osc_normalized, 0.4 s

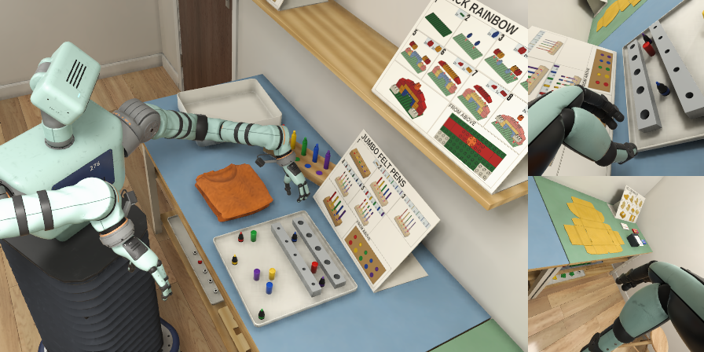R 478 -144 1187, 0 0 -100, 100 0 0, 81, tips 13 -10 103, 18 89 104, 3 90 105. L 423 519 881, 2 -1 -100, -100 7 -2, 30, tips 12 -18 104, 18 -61 105, 3 -61 105. Base. Camera 1005 -553 2064, -41 62 -67, 81 58 5

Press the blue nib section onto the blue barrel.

[0.000, 0.000, 0.000, 0.000, 0.000, 0.000, -1.00, 0.000, 0.000, 0.000, 0.000, 0.000, 0.000, 0.000, 0.000, 0.000, 0.216, -0.322, -0.081, 0.025, 0.029, -0.422, 0.27, 0.000, 0.000, 0.000, 0.000, 0.000, 0.000, 0.000, 0.000, 0.000, 0.000, 0.000, 0.000]
